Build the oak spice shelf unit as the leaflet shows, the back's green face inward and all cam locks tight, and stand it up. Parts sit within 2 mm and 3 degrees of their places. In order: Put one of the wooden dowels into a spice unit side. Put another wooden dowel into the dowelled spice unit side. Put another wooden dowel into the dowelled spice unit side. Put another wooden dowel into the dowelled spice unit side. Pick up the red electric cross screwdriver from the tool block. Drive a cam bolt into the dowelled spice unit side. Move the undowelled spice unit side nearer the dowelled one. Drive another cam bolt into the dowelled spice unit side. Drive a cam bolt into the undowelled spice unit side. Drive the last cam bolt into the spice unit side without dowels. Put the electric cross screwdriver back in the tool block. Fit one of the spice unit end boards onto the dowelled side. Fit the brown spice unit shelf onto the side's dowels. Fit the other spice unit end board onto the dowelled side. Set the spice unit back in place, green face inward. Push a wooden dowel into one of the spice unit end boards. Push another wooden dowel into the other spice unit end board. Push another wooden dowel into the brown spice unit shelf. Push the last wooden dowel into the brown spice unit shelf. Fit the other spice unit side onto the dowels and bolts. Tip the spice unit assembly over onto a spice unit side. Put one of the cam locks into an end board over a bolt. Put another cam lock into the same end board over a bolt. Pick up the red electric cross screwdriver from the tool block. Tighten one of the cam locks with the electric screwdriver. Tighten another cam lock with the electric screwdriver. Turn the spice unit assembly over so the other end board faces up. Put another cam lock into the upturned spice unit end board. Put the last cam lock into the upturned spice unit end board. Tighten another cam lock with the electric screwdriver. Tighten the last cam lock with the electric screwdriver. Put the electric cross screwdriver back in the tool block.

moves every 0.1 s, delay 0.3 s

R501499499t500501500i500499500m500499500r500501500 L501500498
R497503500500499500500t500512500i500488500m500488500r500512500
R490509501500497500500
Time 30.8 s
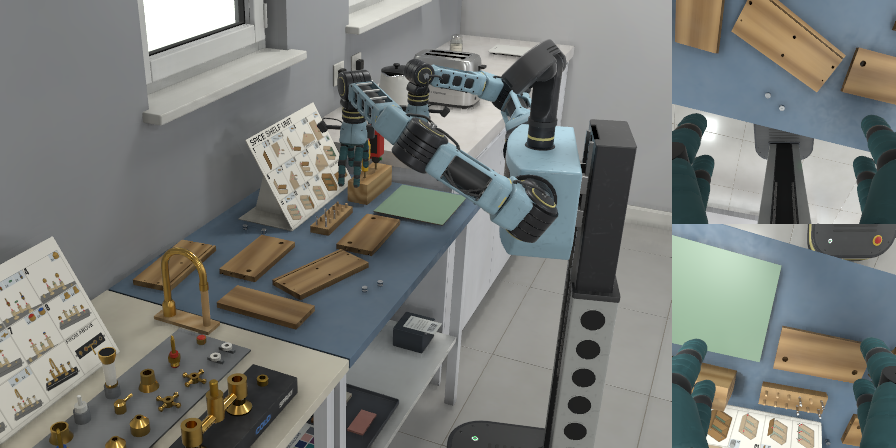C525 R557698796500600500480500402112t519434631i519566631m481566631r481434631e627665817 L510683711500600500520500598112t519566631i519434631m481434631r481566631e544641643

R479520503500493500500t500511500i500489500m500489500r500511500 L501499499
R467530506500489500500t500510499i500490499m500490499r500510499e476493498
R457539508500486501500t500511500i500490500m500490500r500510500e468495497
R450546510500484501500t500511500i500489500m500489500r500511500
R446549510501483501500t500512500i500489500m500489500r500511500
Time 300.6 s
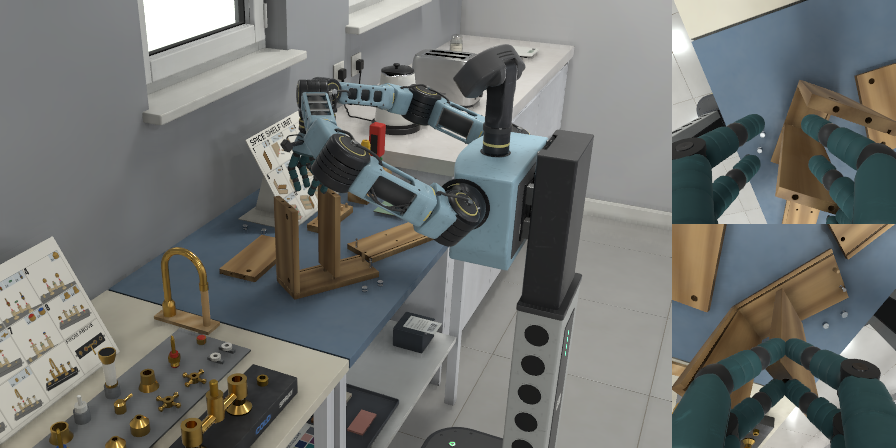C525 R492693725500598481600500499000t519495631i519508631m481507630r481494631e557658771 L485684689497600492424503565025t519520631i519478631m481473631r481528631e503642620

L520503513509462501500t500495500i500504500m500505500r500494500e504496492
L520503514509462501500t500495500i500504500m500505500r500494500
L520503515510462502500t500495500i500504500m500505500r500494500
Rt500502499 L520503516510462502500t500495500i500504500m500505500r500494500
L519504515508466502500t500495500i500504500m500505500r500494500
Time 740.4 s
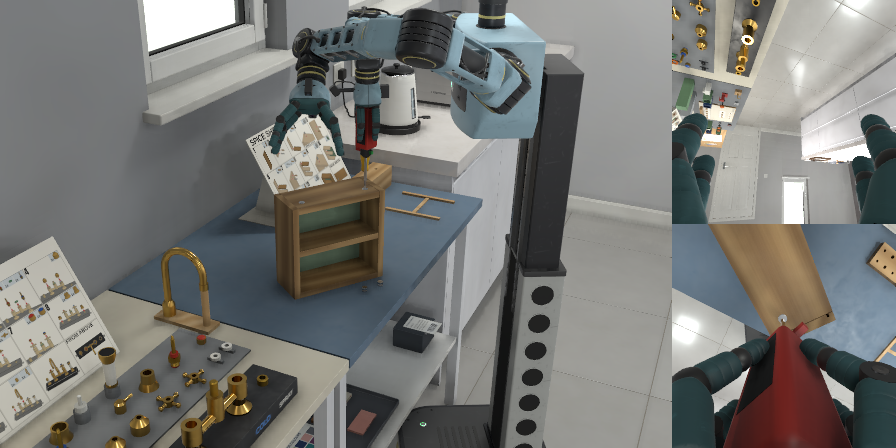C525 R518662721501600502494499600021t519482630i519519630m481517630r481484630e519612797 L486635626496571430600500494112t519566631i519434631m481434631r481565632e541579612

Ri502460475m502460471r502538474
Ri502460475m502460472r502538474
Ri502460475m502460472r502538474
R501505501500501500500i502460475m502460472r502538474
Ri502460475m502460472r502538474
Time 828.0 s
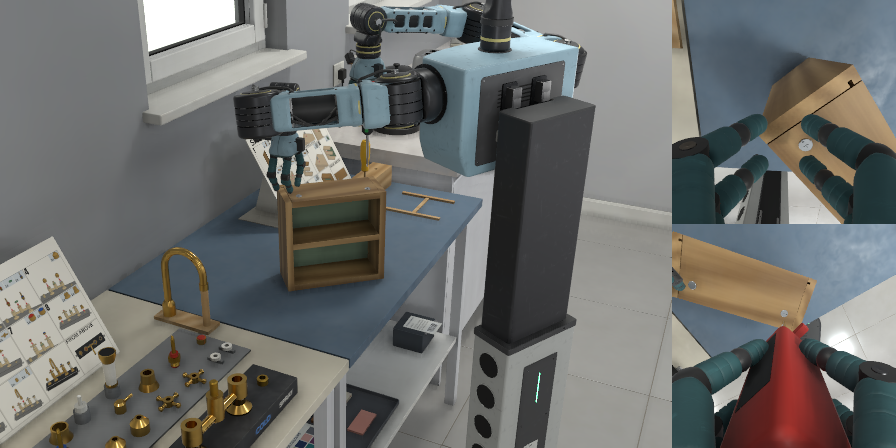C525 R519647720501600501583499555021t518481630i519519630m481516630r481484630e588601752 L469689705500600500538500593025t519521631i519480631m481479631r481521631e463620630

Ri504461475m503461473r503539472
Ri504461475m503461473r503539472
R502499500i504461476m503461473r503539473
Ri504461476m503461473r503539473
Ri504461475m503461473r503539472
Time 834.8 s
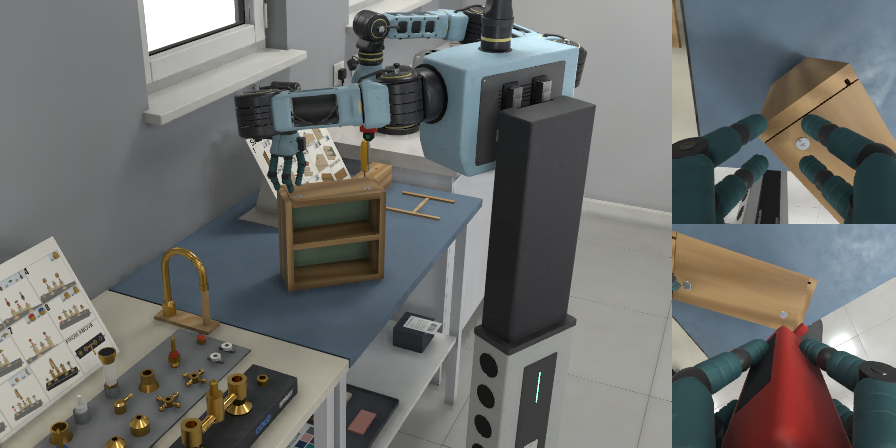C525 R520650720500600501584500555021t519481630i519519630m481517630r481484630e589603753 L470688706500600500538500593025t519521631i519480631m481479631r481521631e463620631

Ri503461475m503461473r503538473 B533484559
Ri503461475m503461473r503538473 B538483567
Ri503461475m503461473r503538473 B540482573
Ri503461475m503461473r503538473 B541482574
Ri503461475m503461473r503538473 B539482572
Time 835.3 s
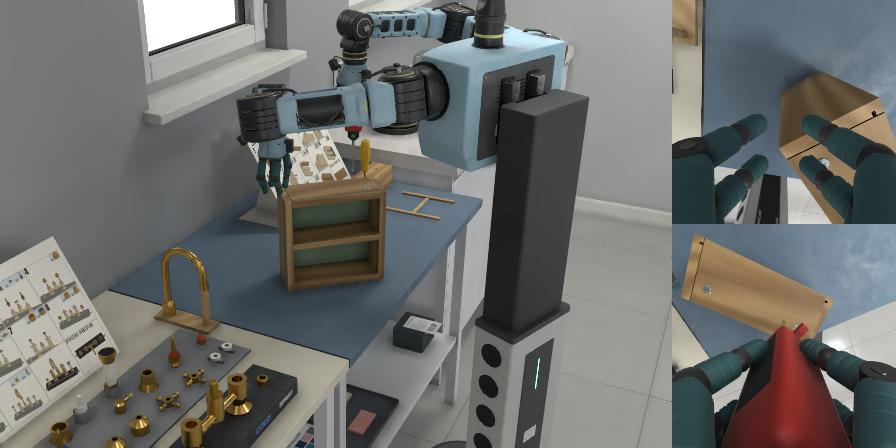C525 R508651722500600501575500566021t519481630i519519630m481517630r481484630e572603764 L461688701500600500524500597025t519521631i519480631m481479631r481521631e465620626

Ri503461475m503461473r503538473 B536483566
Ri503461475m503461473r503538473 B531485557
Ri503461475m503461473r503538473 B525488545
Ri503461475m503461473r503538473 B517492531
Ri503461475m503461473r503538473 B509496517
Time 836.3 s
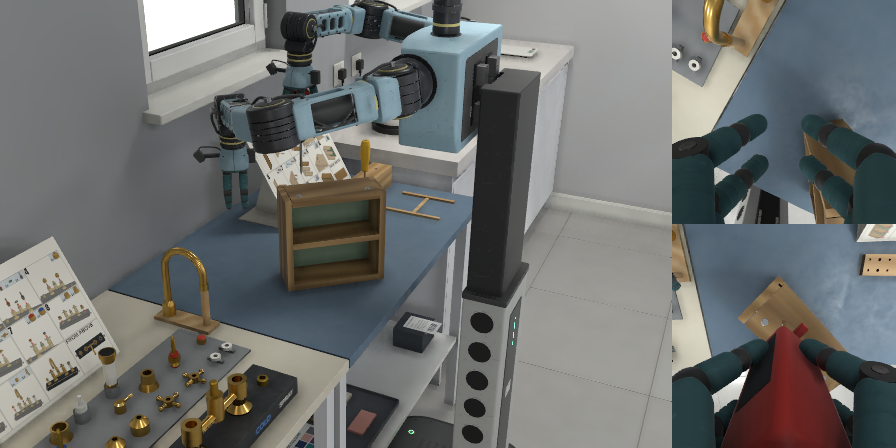C525 R478651718500600500546500589021t519481630i519519630m481517630r481484630e523603780 L441688681501600500488500599025t519521631i519480631m481479631r481521631e472620612

Ri503461475m503461473r503538473
Ri503461475m503461473r503538473
Ri503461475m503461472r503538473
Ri503461475m503461472r503538473
Ri503461475m503461473r503538473
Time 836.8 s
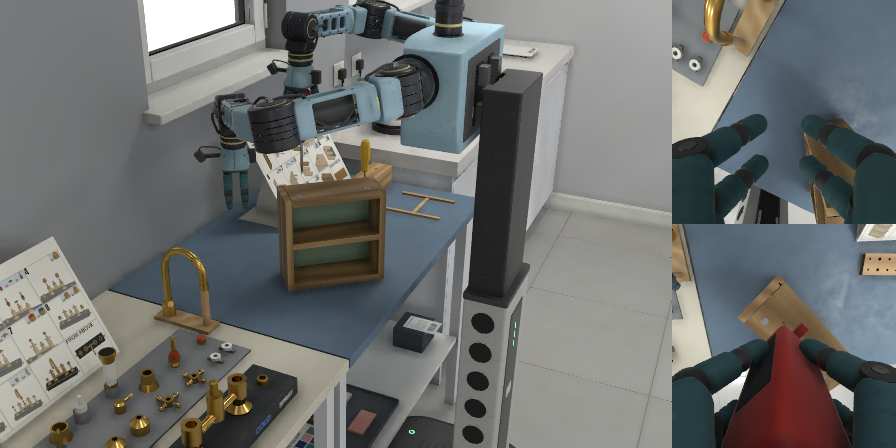C525 R478651718500600500546500589021t519481630i519519630m481517630r481484630e523603780 L441688681501600500488500599025t519521631i519480631m481479631r481521631e472620612

Ri503461475m503461473r503538473
Ri503461475m503461473r503538473
R501498499i503461475m503461472r503538473
R500493492i503461475m503461472r503538473
R499488484500499500500i503461475m503461472r503538473
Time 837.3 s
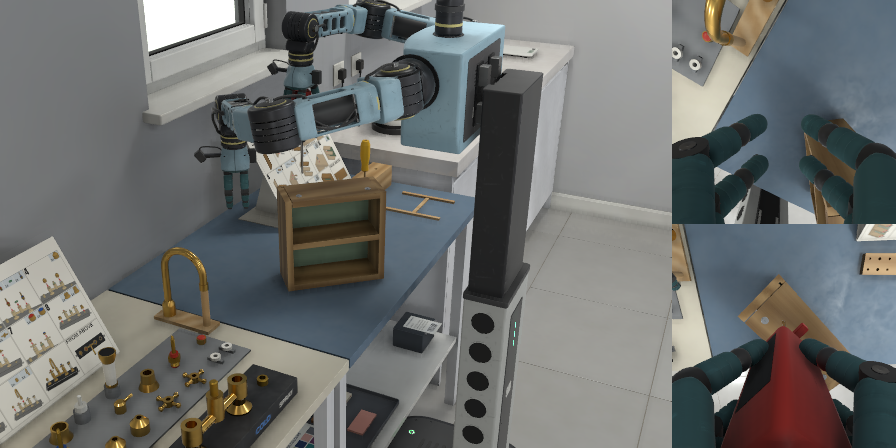C525 R478650718499600501546500589021t519481630i519519630m481517630r481484630e523603780 L442688681500600500488500599025t519521631i519480631m481479631r481521631e472620612

R498484477i503461475m503461473r503538473
R497485475500498500500i503461475m503461473r503538473
R498493480i503461475m503461473r503538473
R499503488i503461475m503461472r503538473
R501511496i503461475m503461472r503538473
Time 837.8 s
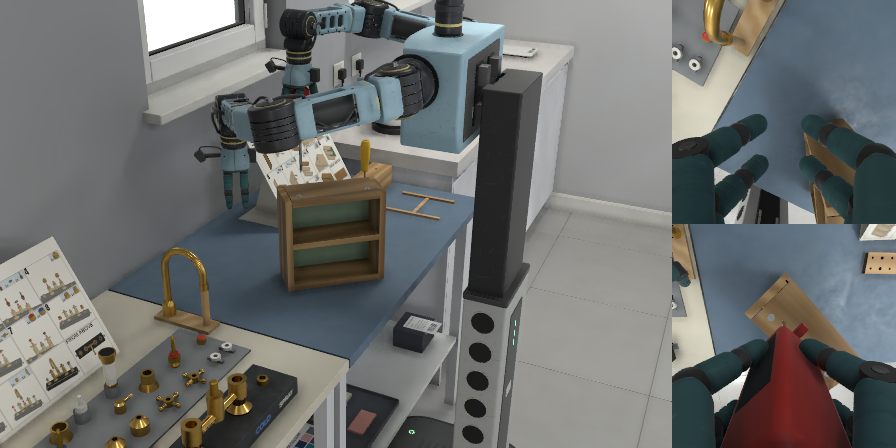C525 R477648714500600501546500589021t519481630i519519630m481517630r481484630e521602776 L442688681501600500488500599025t519521631i519480631m481479631r481521631e472620612

R501514500499500501500i503461475m503461472r503538473
R502510501i503461475m503461473r503538473
R502505501i503461475m503461473r503538473
Ri503461475m503461472r503538473
Ri503460475m503461472r503538473
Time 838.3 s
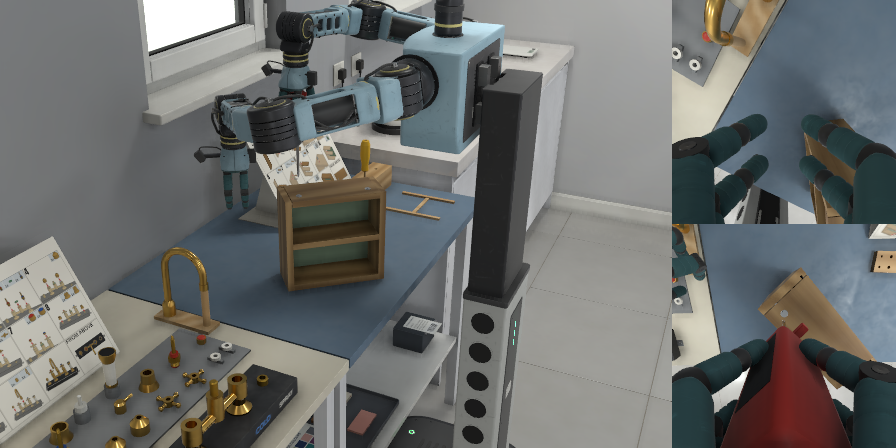C525 R476649708500600500545500589021t519481630i519519630m481517630r481484630e520602771 L442688681501600500488500599025t519521631i519480631m481479631r481521631e472620612

Ri503460475m503461472r503538473
Ri503461475m503461473r503538473
R502503501i503461475m503461473r503538473
R503509501i503461475m503461473r503538473
R503516501i503460475m503461472r503538473
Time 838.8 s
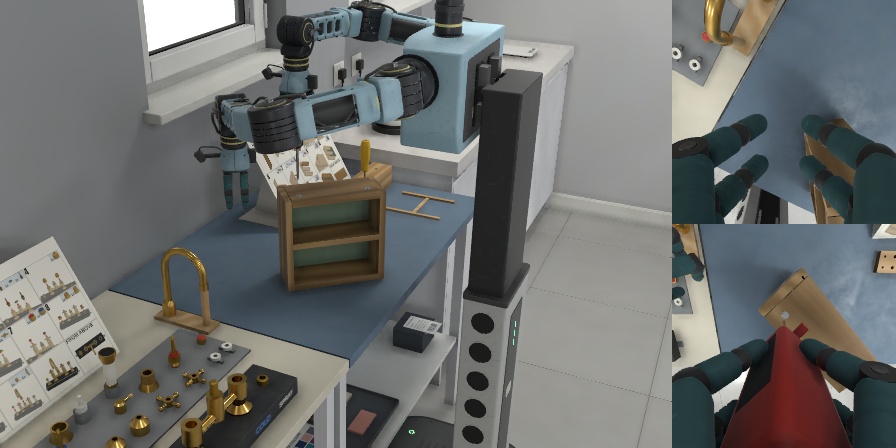C525 R476651708499600500545500590021t519481630i519519630m481517630r481484630e520603771 L442688681501600500488500599025t519521631i519480631m481479631r481521631e472620612

R504520501501500500500i503460475m503461472r503538473
R503519501i503461475m503461473r503538473
R503514501i503461475m503461473r503538473
R503509501i503460475m503461473r503538473
R503506501i503460475m503461472r503538473
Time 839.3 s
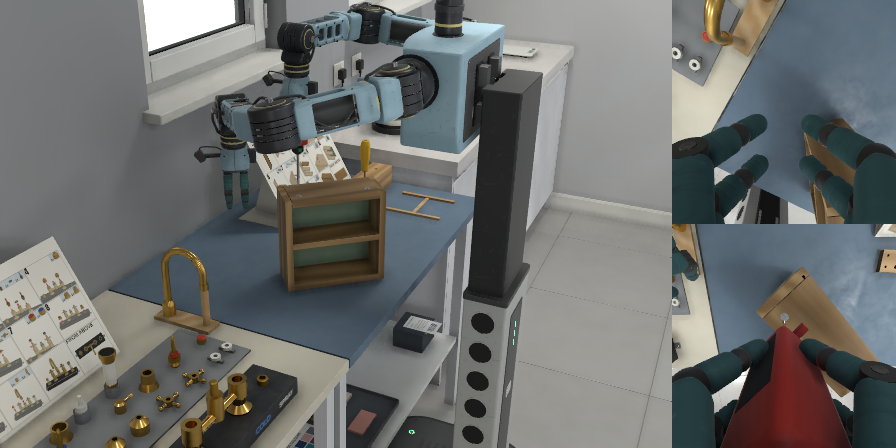C525 R476656708500600500545500589021t519481630i519519630m481517630r481484630e519605772 L442688681501600500488500599025t519521631i519480631m481479631r481521631e472620612

R502504501i503460475m503461472r503538473
R502503501i503461475m503461473r503538473
R502502500i503461475m503461473r503538473
R502502500i503460475m503461473r503538473
R502502500i503460475m503461472r503538473
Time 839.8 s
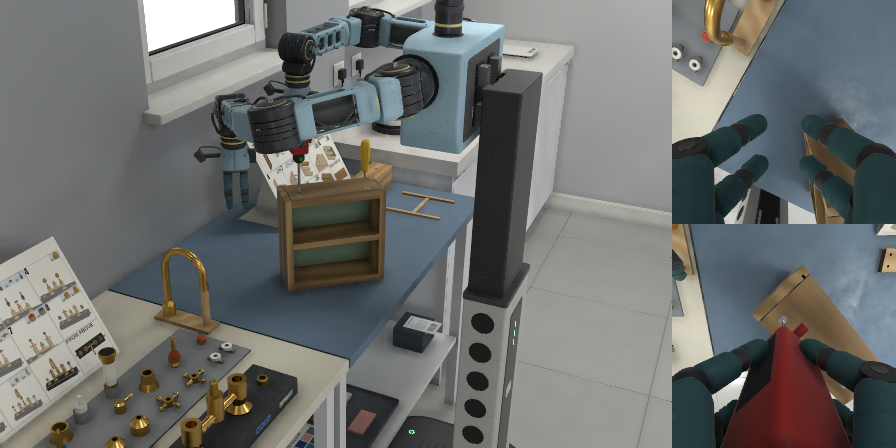C525 R477661709500600501545499590021t519481630i519519630m481517630r481484630e519607772 L442688681501600500488500599025t519521631i519480631m481479631r481521631e472620612

R501502501i503460475m503461472r503538473
R502502501i503460475m503461473r503538473
R502503501i503460475m503461473r503538473
Ri503460475m503461472r503538473
R501504501i503460475m503461473r503538473
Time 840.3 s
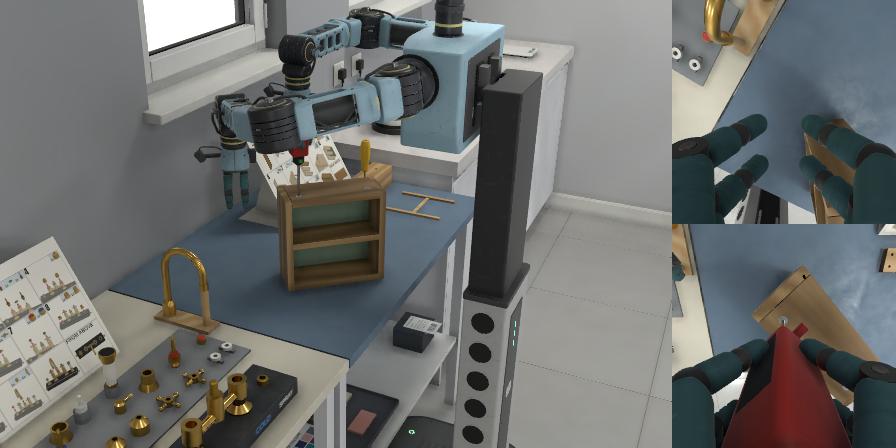C525 R477662708499600501545499589021t519482630i519519630m481517630r481484630e519608772 L442688681501600500488500599025t519521631i519480631m481479631r481521631e472620612

R501505501i503460475m503461472r503538473
Ri503460475m503461472r503538473
Ri503460475m503461473r503538474
Ri503460475m503461473r503538474
Ri503461475m503461473r503538474
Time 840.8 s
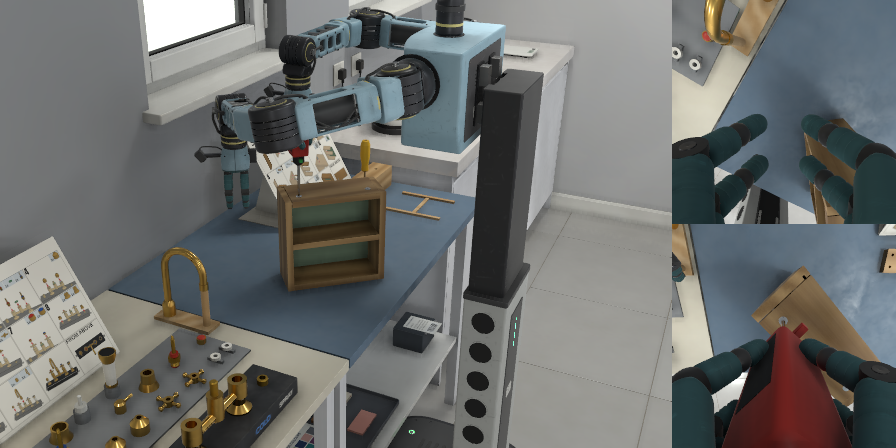C525 R477662708499600501544500590021t519482630i519519630m481517630r481484630e519608772 L442688681500600500488500599025t519521631i519480631m481479631r481521631e472620612

Ri503461475m503461472r503538473
Ri503461475m503461472r503538473
Ri503461475m503461472r503538473
R502503501i503461475m503461472r503538473
R502501501i503461475m503461473r503538474
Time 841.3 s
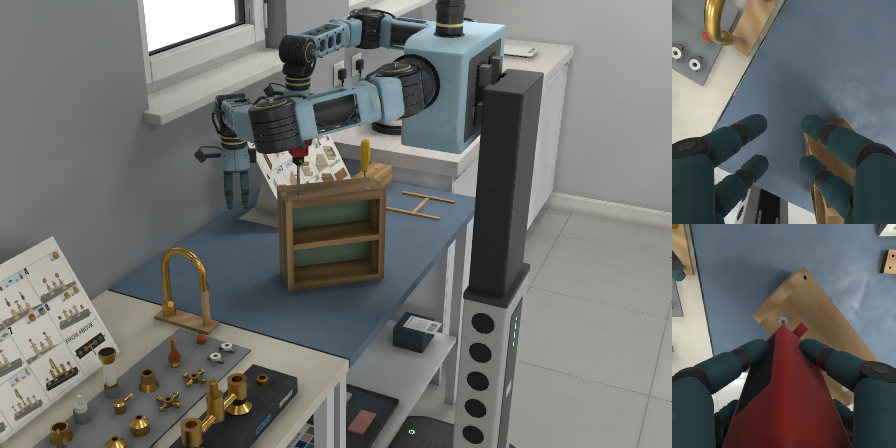C525 R477662708499600501544500590021t519482630i519519630m481517630r481484630e519608772 L442688681500600500488500599025t519521631i519480631m481479631r481521631e472620612

R501495501i503461475m503461473r503538474
R501489501i503460475m503461473r503538474
R502480501i503460475m503461473r503538474
R503473500i503460475m503461473r503538473
R503472500i503460475m503461473r503538473
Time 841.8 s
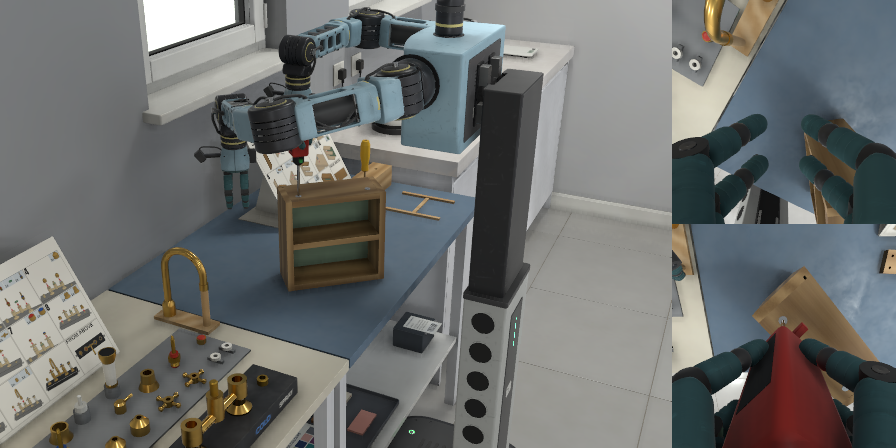C525 R477662709499600501544500590021t519482630i519519630m481517630r481484630e519608772 L442688681501600500488500599025t519521631i519480631m481479631r481521631e472620612

R503475500i503460475m503461473r503538474
R502482501i503460475m503461473r503538474
Ri503460475m503461473r503538474
Ri503460475m503461473r503538474
Ri503460475m503461473r503538474
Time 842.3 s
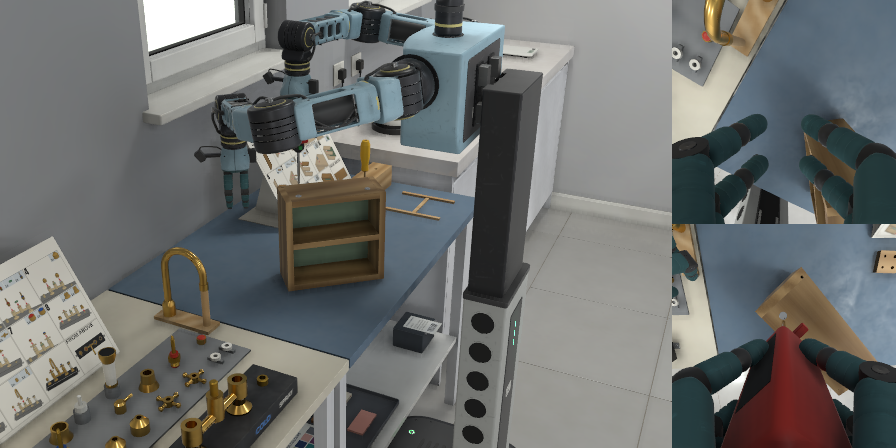C525 R477653709499600501545499590021t519482630i519519630m481517630r481484630e520603772 L442688681500600500488500599025t519521631i519480631m481479631r481521631e472620612

Ri503460475m503461473r503538474
Ri503460475m503461473r503538474
Ri503460475m503461473r503538474
Ri503460475m503461473r503538474
R504499506i503460475m503461473r503538474
R507499514500499500500i503460475m503461473r503538474
R511498528500497500500i503460475m503461473r503538474
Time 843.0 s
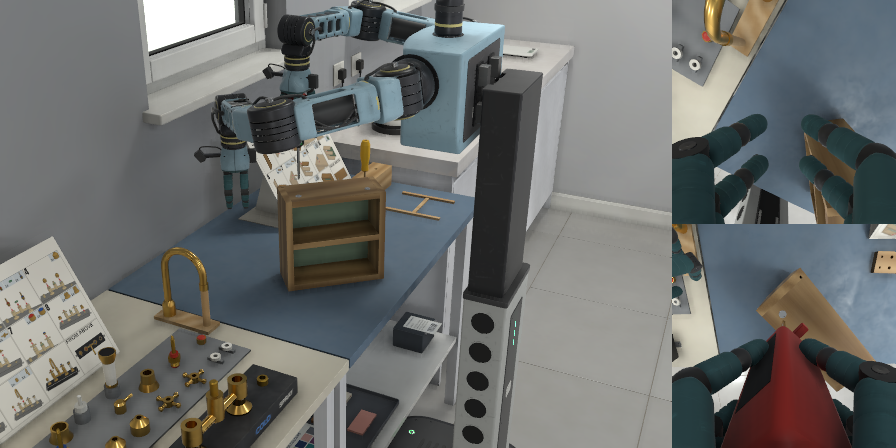C525 R477650709500600501545499590021t519482630i519519630m481517630r481484630e520602772 L442688681501600500488500599025t519521631i519480631m481479631r481521631e472620612

R516498542500495500500i503460475m503461473r503538474
R521498555500494500500i503460475m503461473r503538474
R525499564500494500500i503460475m503461473r503538474
R526499568500494500500i503460475m503461473r503538474
R527499569500493499500i503460475m503461473r503538474
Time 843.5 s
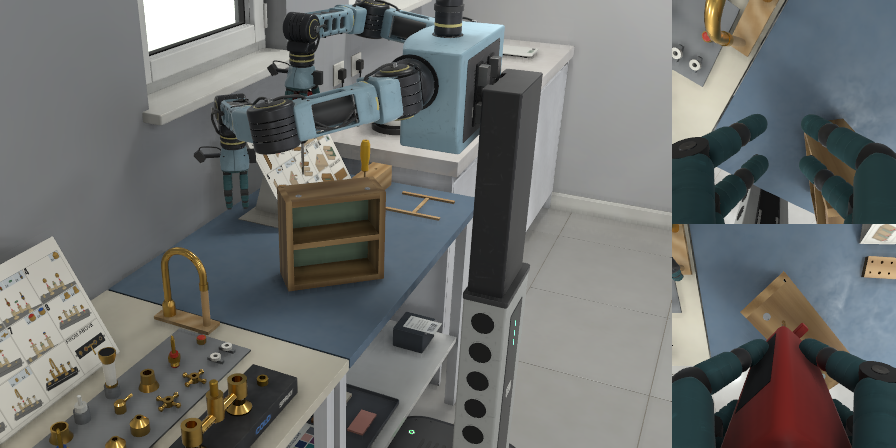C525 R480650718499600501541500591021t519482630i519519630m481517630r481484630e523603779 L441688681501600500488500599025t519521631i519480631m481479631r481521631e472620612

R526499569500493499500i503460475m503461473r503538474
R526499569500493499500i503460475m503461473r503538474
R526499570501493499500i503460475m503461473r503538474
R527499570501493499500t499525489i503460475m503461473r503538474
R527499571501493499500i503460475m503461473r503538474
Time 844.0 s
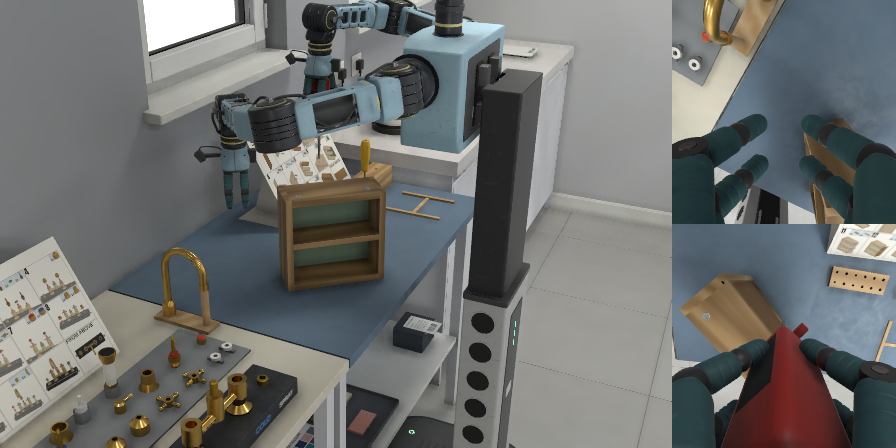C525 R490650747499600500532501595021t519482630i519519630m481517630r481484630e539605802 L442688681501600500488500599025t519521631i519480631m481479631r481521631e472620612

R527499570500493500500i503460475m503461473r503538474
R526499570501493500500i503460475m503461473r503538474
R526499570501493499500i503460475m503461473r503538474
R526499570501493499500i503460475m503461473r503538474
R526498569501494499500i503460475m503461473r503538474e543501504
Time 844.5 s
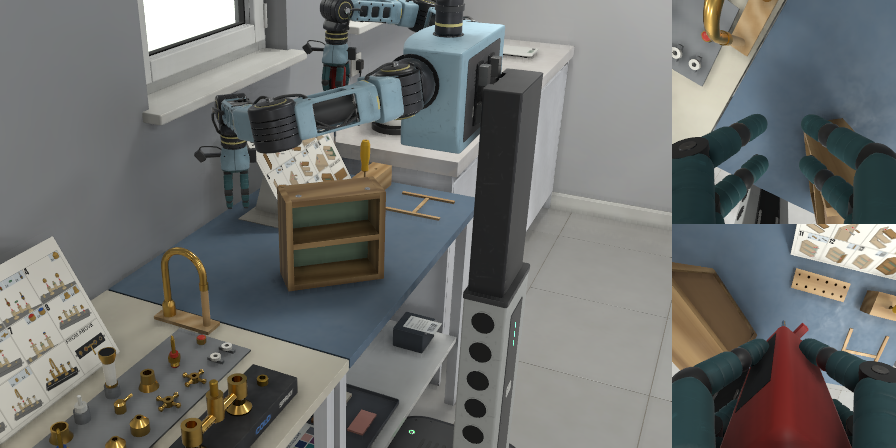C525 R500650777498600500522501598021t519482630i519519630m481516630r481484630e563608816 L442688681501600500488500599025t519521631i519480631m481479631r481521631e472620612

R526498569501494500500i503460475m503461473r503538474e541501502
R526498569501493500500i503460475m503461473r503538474e534501500
R526499570501493500500i503460475m503461473r503538473e529500498
R526499570501493500500i503460475m503461473r503538473
R526499570501493500500i503460475m503461473r503538473
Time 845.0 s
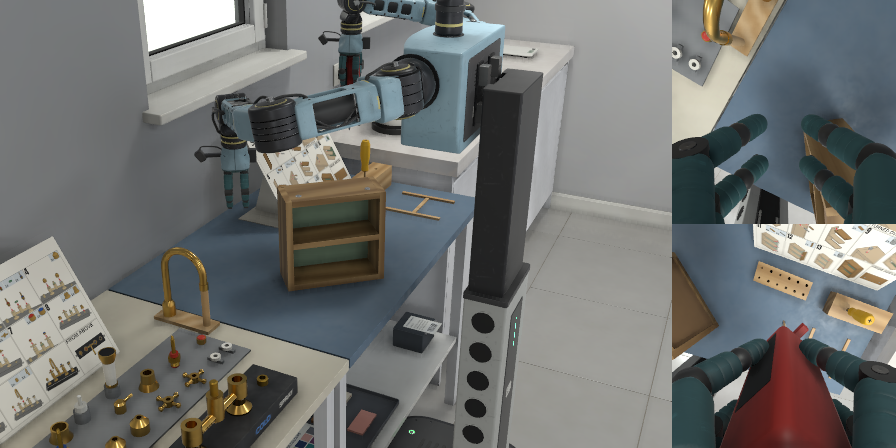C525 R510650806499600500513500599021t519482630i519519630m481516630r481484630e583610819 L442688681501600500488500599025t519521631i519480631m481479631r481521631e472620612

R526498569501493500500i503460475m503461473r503538474
R525503566501493500500i503460475m503461473r503538474
R524509562501493500500i503460475m503461473r503538474
R521523553501493500500i503460475m503461473r503538473
R517537544501493500500i503460475m503461473r503538473
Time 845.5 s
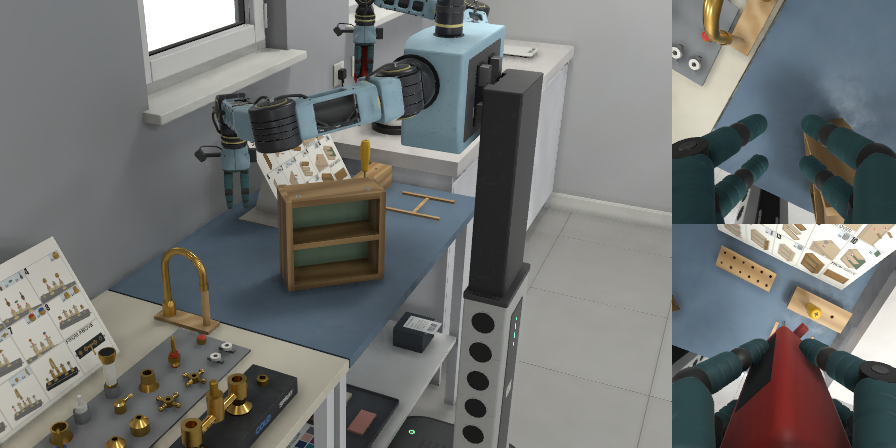C525 R520651836499600499502501600021t519482630i519519630m481516630r481484630e594611819 L442688682500600500488500599025t519521631i519480631m481479631r481521631e472620612

R514551535501493500500i503460475m503461473r503538474
R512560529501493500500i503460475m503461473r503538474
R511564525502493500500i503460475m503461473r503538474
R510565524502494500500t498525488i503460474m503461473r503538473
R509561522502494500500i503460474m503461473r503538473
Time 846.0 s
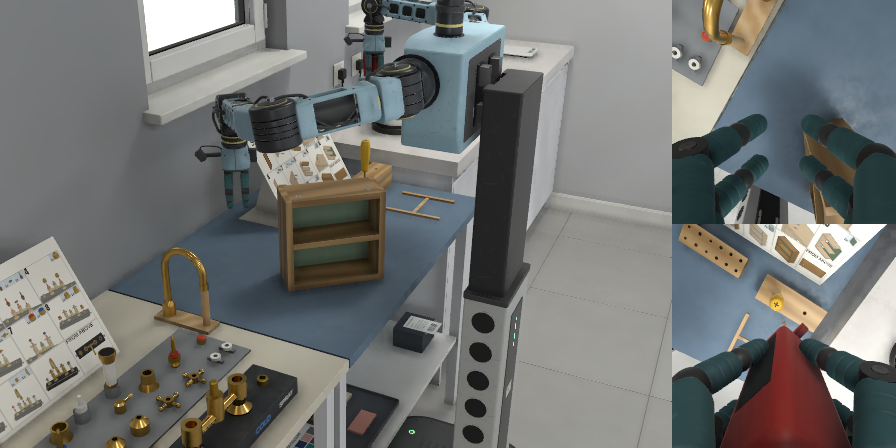C525 R527665857499600499492501600021t519482630i519519630m481516630r481484630e594613819 L442688682500600500488500599025t519521631i519480631m481479631r481521631e472620612

R509553519501495500500i503460475m503461473r503538474
R506542513501496500500i503460475m503461473r503538474
R504532507i503460475m503461473r503538474
R503524502i503460475m503461473r503538474
R502519499i503460475m503461473r503538474
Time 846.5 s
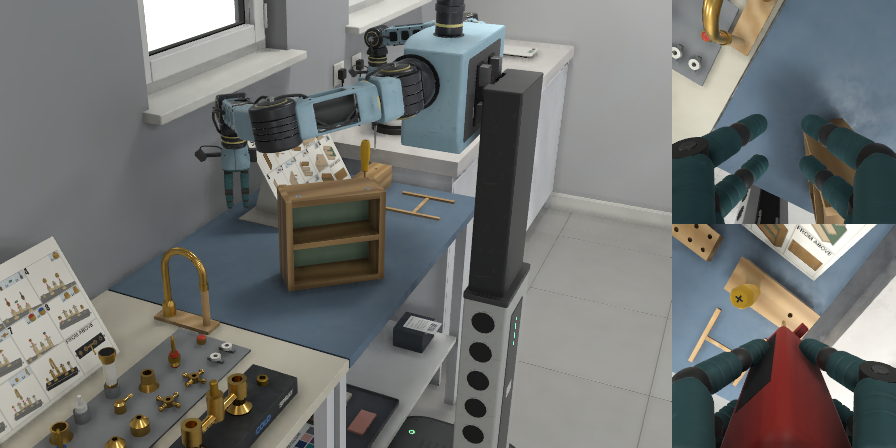C525 R531691867500600499483501599021t519482630i519519630m481517630r481484630e589619819 L442688682500600500488500599025t519521631i519480631m481479631r481521631e472620612

R501513498i503460475m503461473r503538474
Ri503460475m503461473r503538474
Ri503460475m503461473r503538474
Ri504460475m503461473r503538474
Ri504460475m503461473r503538474
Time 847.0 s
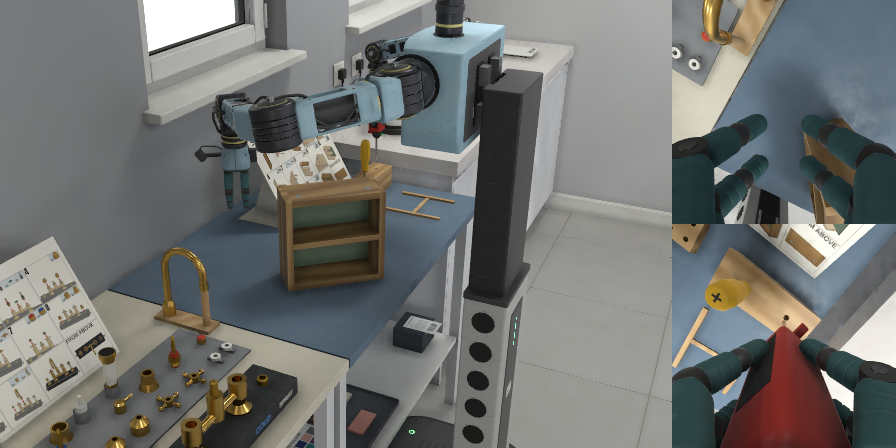C525 R532701869500600499482501598021t519482630i519519630m481517630r481484630e586623819 L442688682500600500488500599025t519521631i519480631m481479631r481521631e472620612

Ri504460475m503461473r503538474
Ri504460475m503461473r503538474
Ri504460475m503461473r503538474
Ri504460475m503461473r503538474
R500497496i504460475m503461473r503538474
Ri504460475m503461473r503538474
R500497496i504460475m503461473r503538474
R500497497i504460475m503461473r503538474
Ri504460475m503461473r503538474
Ri504460475m503461473r503538474
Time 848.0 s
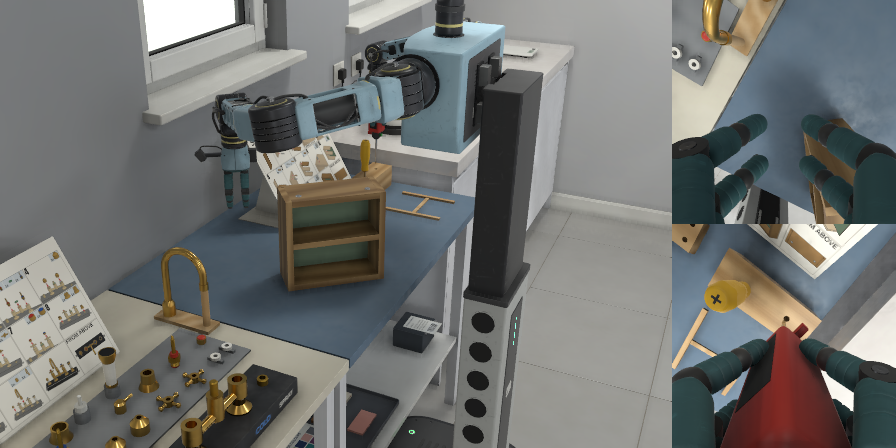C525 R531701868500600500482500598021t519482630i519519630m481517630r481484630e586623819 L442688682500600500488500599025t519521631i519480631m481479631r481521631e472620612

Ri504460475m503461473r503538474
R501500499i504460475m503461473r503538474
R501504500i504460475m503461473r503538474
R502508502501499501500i504460475m503461473r503538474
R502509502i504460475m503461473r503538474
R503509502i504460475m503461473r503538474
R502507500i504460475m503461473r503538474
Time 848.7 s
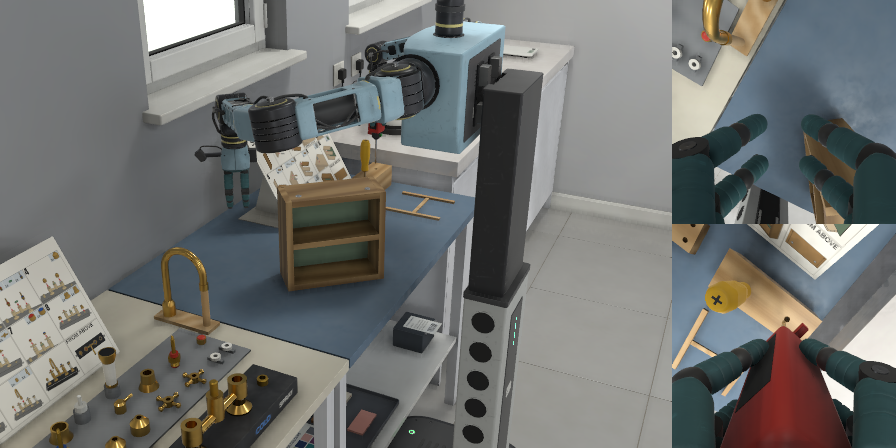C525 R531702868499600500482500598021t519482630i519519630m481517630r481484630e586623819 L442688682500600500488500599025t519521631i519480631m481479631r481521631e472620612

R501505499i504460474m503461473r503538473
R500504499i504460475m503461473r503538474e492500500
R501503498i504460475m503461473r503538474
R501501498i504460475m503461473r503538474
Ri504460474m503461473r503538473
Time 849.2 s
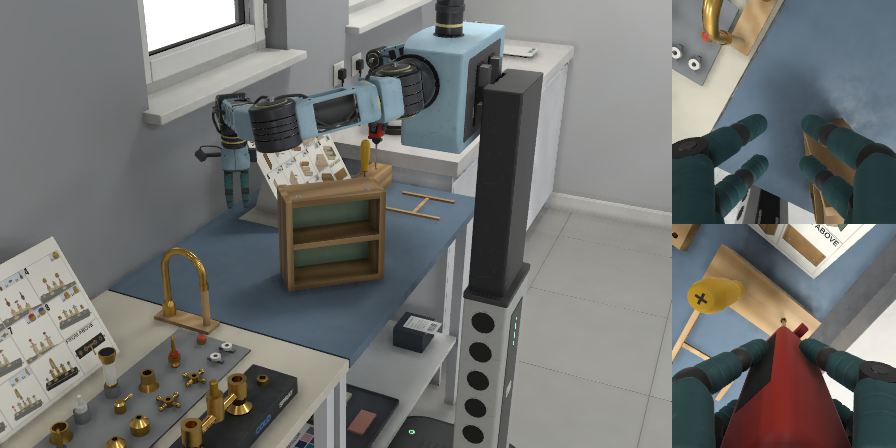C525 R532706870499600500481500598021t519482630i519519630m481517630r481484630e584625818 L442688682500600500488500599025t519521631i519480631m481479631r481521631e472620612

Ri504460474m503461473r503538473
Ri504460475m503461473r503538474
Ri504460475m503461473r503538474
R501499499i504460475m503461473r503538474
R501505499i504460474m503461473r503538473
R500514498i504460474m503461473r503538473
R500523498i504460475m503461473r503538474
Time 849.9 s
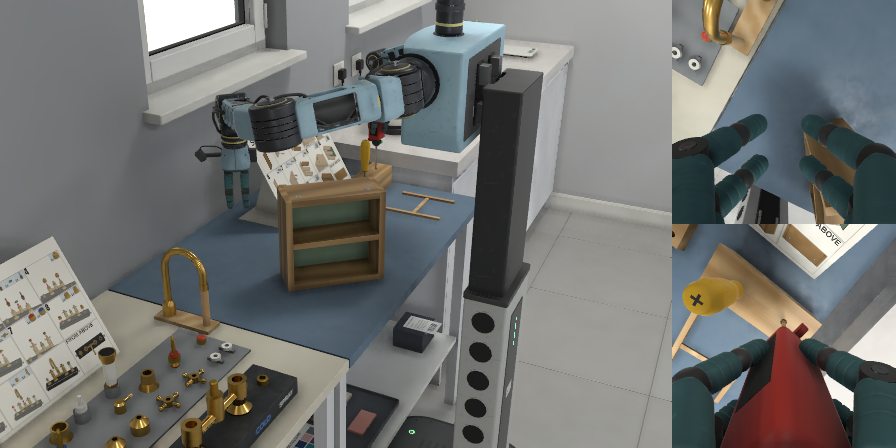C525 R532708870499600500481499598021t519482630i519519630m481517630r481484630e583625818 L442688682500600500488500599025t519521631i519480631m481479631r481521631e472620612

R501528498i504460475m503461473r503538474
R501526498i504460474m503461473r503538473
R501521498i504460474m503461473r503538473
R501515498i504460474m503461473r503538473
R501511498i504460474m503461473r503538473
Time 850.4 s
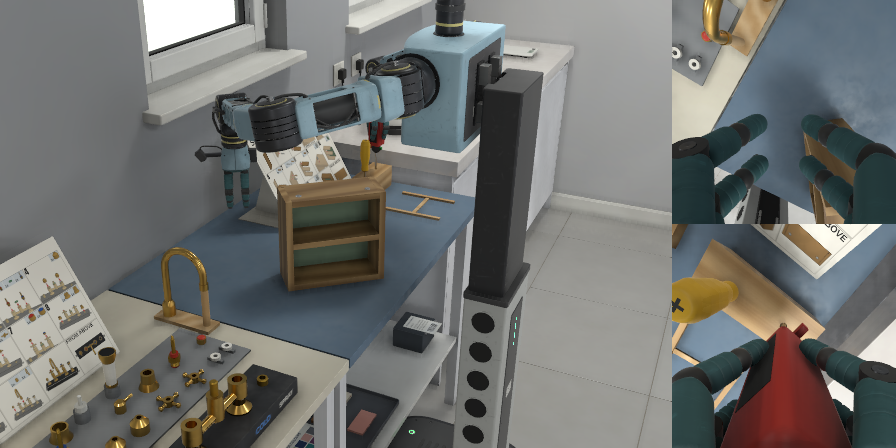C525 R532715870499600500481500598021t519482630i519519630m481517630r481484630e580628817 L442688682500600500488500599025t519521631i519480631m481479631r481521631e472620612

R501506498i504460474m503461473r503538473
Ri504460474m503461473r503538473
Ri504460474m503461473r503538473
Ri504460474m503461473r503538473
Ri504460474m503461473r503538473
